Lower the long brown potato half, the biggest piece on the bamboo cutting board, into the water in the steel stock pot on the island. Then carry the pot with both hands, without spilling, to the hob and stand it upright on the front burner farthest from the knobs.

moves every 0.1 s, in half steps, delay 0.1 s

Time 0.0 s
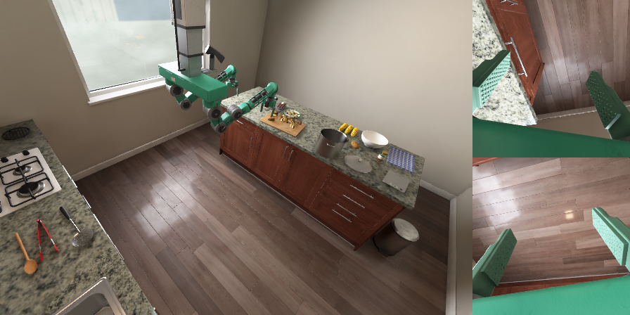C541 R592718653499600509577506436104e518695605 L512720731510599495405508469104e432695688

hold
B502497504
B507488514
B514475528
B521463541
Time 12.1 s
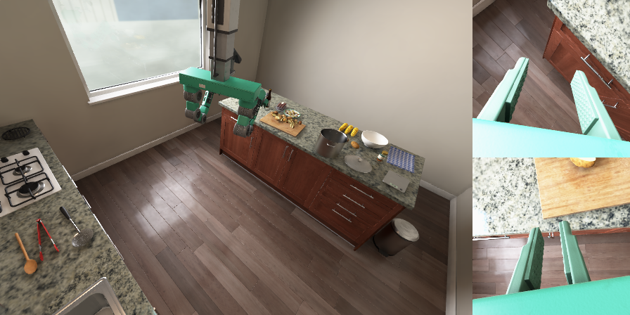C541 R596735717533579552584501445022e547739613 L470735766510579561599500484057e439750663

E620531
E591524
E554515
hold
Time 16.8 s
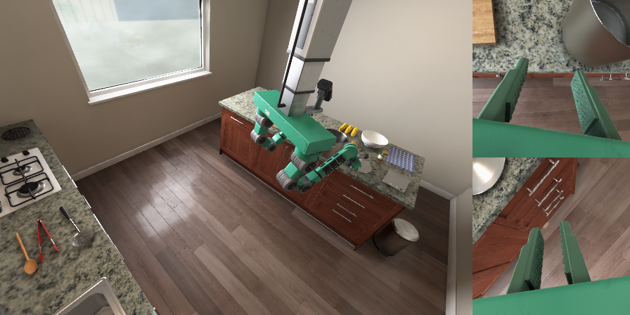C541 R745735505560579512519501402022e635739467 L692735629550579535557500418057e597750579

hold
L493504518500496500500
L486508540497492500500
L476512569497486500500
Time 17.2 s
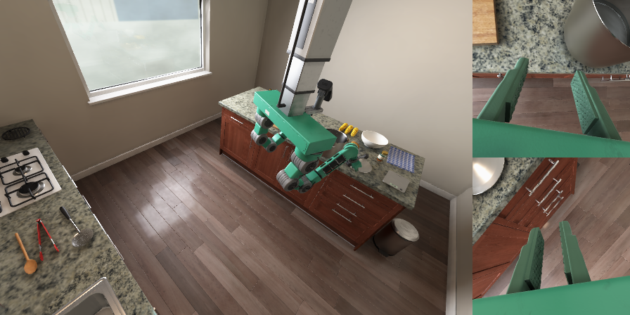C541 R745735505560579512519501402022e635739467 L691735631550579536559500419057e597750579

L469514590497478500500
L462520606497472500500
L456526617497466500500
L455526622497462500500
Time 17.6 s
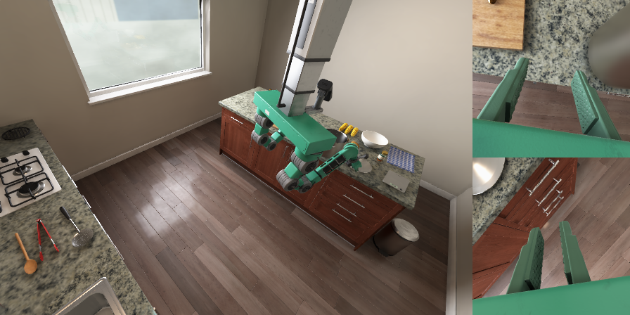C541 R745735505560579512519501402022e635739467 L684739651543580542571498430057e597749584

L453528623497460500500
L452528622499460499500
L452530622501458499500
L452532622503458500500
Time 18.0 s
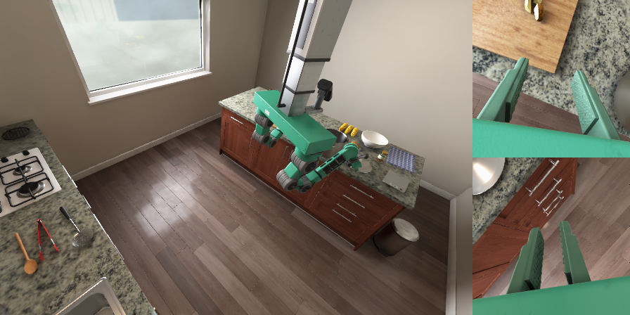C541 R745735505560579512519501402022e635739467 L674745676530581550588496453057e598748591

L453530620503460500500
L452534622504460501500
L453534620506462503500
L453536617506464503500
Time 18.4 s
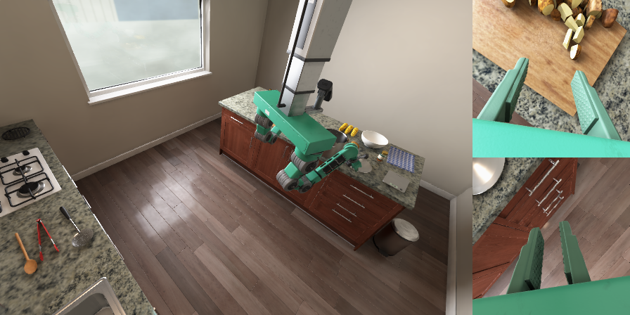C541 R745735505560579512519501402022e635739467 L664752702514580558598497480057e600745600

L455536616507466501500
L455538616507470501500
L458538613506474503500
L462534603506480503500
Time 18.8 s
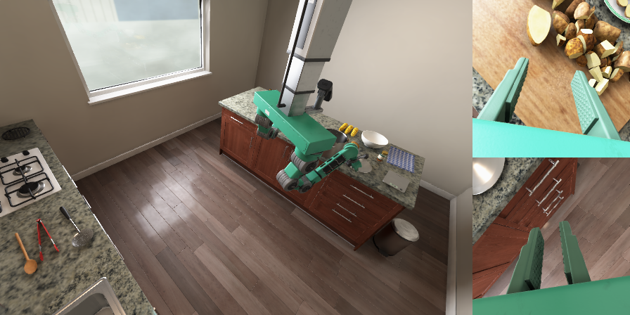C541 R745735505560579512519501402022e635739467 L655760726498578562600499504057e603739611

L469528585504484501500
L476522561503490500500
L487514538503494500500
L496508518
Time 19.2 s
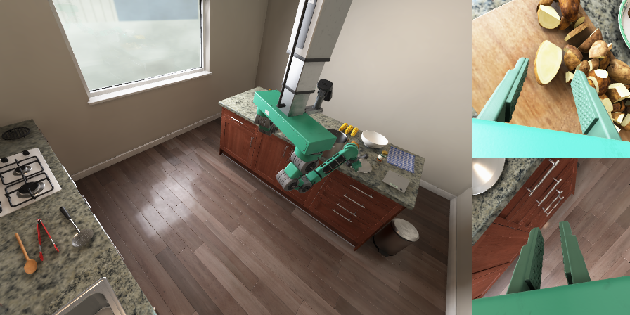C541 R745735505560579512519501402022e635739467 L648765742491577563599500514057e605730622

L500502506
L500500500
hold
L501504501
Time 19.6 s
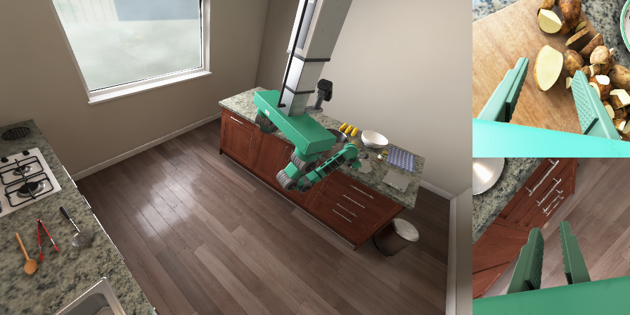C541 R745735505560579512519501402022e635739467 L648766744491577563599500515057e605729623

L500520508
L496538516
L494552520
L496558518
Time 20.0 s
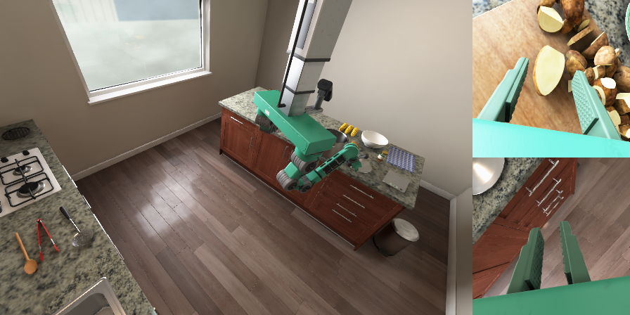C541 R745735505560579512519501402022e636739467 L647772746491577563599500515057e606728624

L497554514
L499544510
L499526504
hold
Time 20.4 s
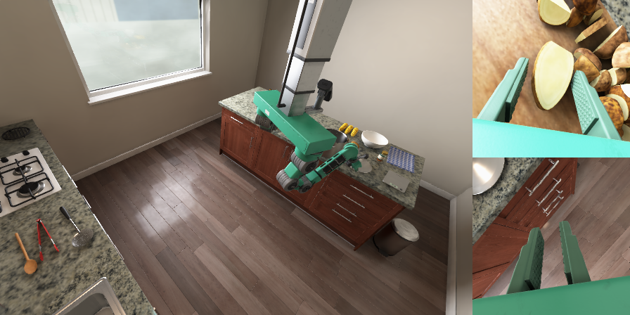C541 R745735505560579512519501402022e635739467 L647782749490577563599500515057e606726627

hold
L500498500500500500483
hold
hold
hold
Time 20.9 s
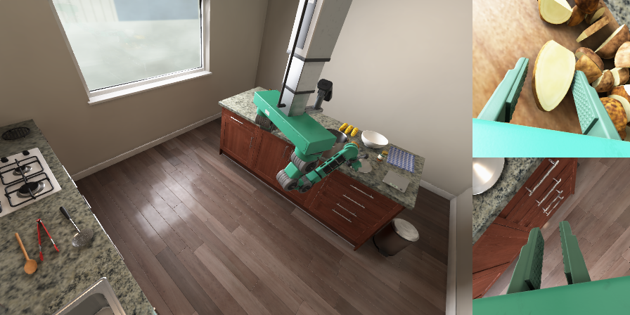C541 R745735505560579512519501402022e635739467 L647782749491577563599500515054e606726627

hold
hold
hold
hold
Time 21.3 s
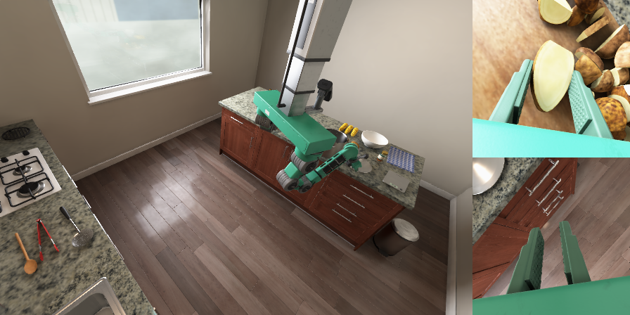C541 R745735505560579512519501402022e636739467 L647782749491577563599500515045e606726627

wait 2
L500482500
L500462500
L503434500
L506416494
L521396482500504500500
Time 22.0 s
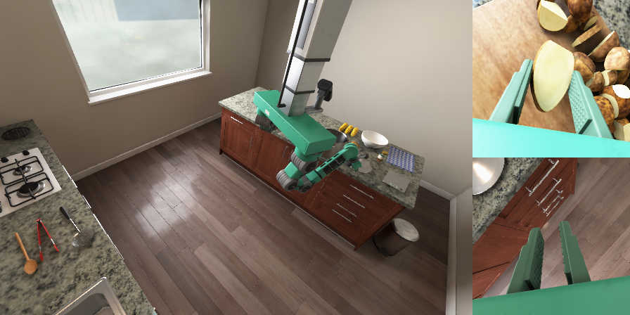C541 R745735505560579512519501402022e636739467 L647775749491577563599500515045e606726626

L535394465497510500500e508502486
L552404445497516500500e514506480
L565418432494520500500e516504476
L575428422494522500500e521498476
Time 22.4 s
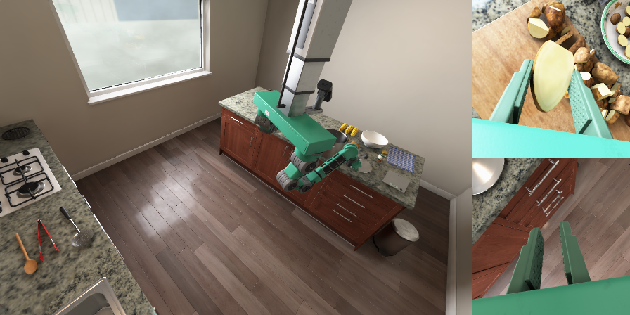C541 R745735505560579512519501402022e636740467 L653754742495577563600500508045e607727624

L578436419493524501500e523498475
L581442417493526501500e525496477
L585446412493528501500
L586454408493528501500
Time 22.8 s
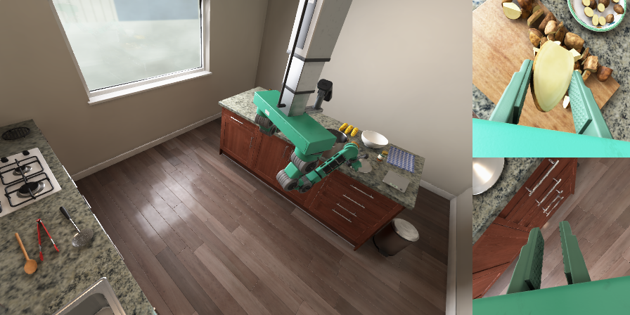C541 R745735505560579512519501402022e636739467 L669740725505580560600500491045e612726619

L586460408493528501500
L588466407492530503500
L589470405492532503500
L589478405492532503500
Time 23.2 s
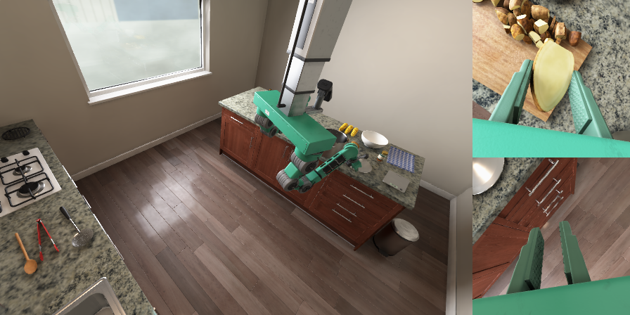C541 R745735505560579512519501402022e636739467 L687731706516583554596501471045e618724613

L589482402493532501500
L589488402494532503500
L589492402493530504500
L589498402493530504500
